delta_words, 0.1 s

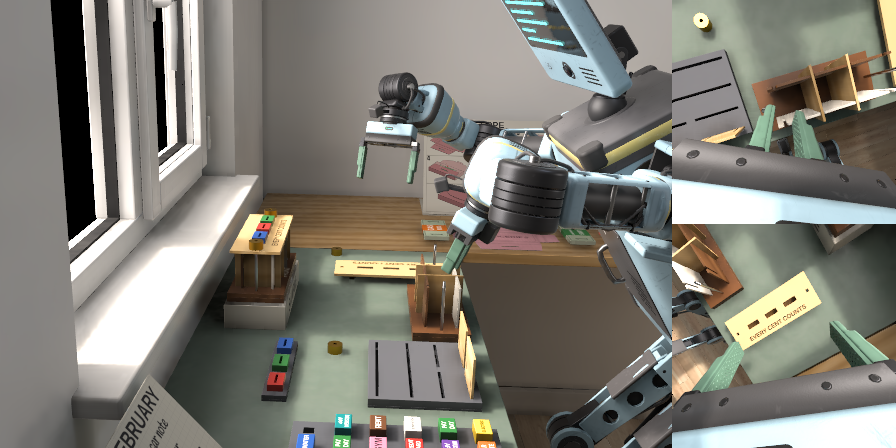R 122 411 1831, -13 93 -34, -93 0 37, 110. L 228 488 1434, -33 92 21, 52 0 85, 24. Base. Camera 634, 1 28 96, 100 -2 0

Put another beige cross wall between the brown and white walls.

R right 0 L right 1 up 1 near 21 cw 9 B500500500
